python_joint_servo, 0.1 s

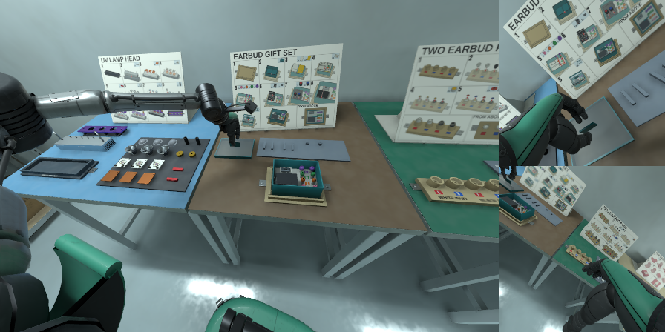R joints 92 135 -57 132 120 -68 -10, 302 -422 235, 0 0 -100, 98 21 0, 96, tips 15 -12 123, 21 106 124, 4 106 125, -13 107 122, -28 104 102. L joints 121 59 -121 102 62 -55 69, 603 291 49, -1 -1 -100, -97 -23 1, 24, tips 15 -27 124, 23 -66 125, 6 -66 125, -10 -40 66, -21 -39 60. Torso joints 179. Base. Camera 171 32 422, 62 30 -72, 36 -93 -8
right.servo_j([1.607, 2.352, -0.987, 2.310, 2.091, -1.180, -0.178])
right.gripper.move(0.096)
right.move_thumb(0.015, -0.012, 0.123)
right.move_index(0.021, 0.106, 0.124)
right.move_middle(0.004, 0.106, 0.125)
right.move_ring(-0.013, 0.107, 0.122)
right.move_little(-0.028, 0.104, 0.102)
left.servo_j([2.120, 1.032, -2.120, 1.782, 1.077, -0.962, 1.198])
left.gripper.move(0.024)
left.move_thumb(0.015, -0.027, 0.124)
left.move_index(0.023, -0.066, 0.125)
left.move_middle(0.006, -0.066, 0.125)
left.move_ring(-0.010, -0.040, 0.066)
left.move_little(-0.021, -0.039, 0.060)
torso.move(0.179)
base.move(0.000, 0.000, 0.000)

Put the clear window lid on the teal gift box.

left.servo_j([2.091, 1.028, -2.124, 1.776, 1.047, -0.942, 1.221])
left.move_middle(0.007, -0.066, 0.125)
